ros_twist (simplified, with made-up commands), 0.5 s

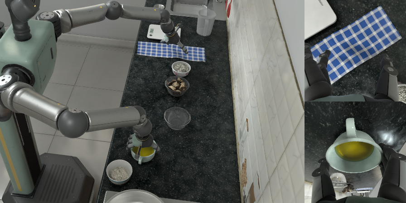R 594 -152 51, 2 30 -95, -100 8 1, 122, tips 0 -70 145, 23 64 147, 0 70 147, -23 67 147. L 701 665 63, 30 40 -87, 81 -59 1, 126, tips 0 76 145, 23 -102 129, 0 -72 147, -23 -103 129. Camera 668 -1176 1345, -3 72 -69, 99 11 6

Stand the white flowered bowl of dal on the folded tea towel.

right_twist: {linear: {x: 0.000, y: -0.001, z: 0.000}, angular: {x: 0.00, y: 0.00, z: 0.00}}
right_gripper: {position: 0.098}
right_thumb: {thumb_x: 0.000, thumb_y: 0.003, thumb_z: 0.002}
right_index: {index_x: 0.000, index_y: -0.007, index_z: 0.000}
right_middle: {middle_x: 0.000, middle_y: -0.009, middle_z: 0.002}
right_ring: {ring_x: 0.000, ring_y: -0.012, ring_z: 0.000}
left_twist: {linear: {x: 0.032, y: -0.198, z: 0.078}, angular: {x: 0.17, y: -0.17, z: -0.32}}
left_gripper: {position: 0.126}
left_thumb: {thumb_x: 0.000, thumb_y: 0.000, thumb_z: 0.000}
left_index: {index_x: 0.000, index_y: 0.000, index_z: 0.000}
left_middle: {middle_x: 0.000, middle_y: -0.002, middle_z: -0.001}
left_ring: {ring_x: 0.000, ring_y: 0.000, ring_z: 0.000}
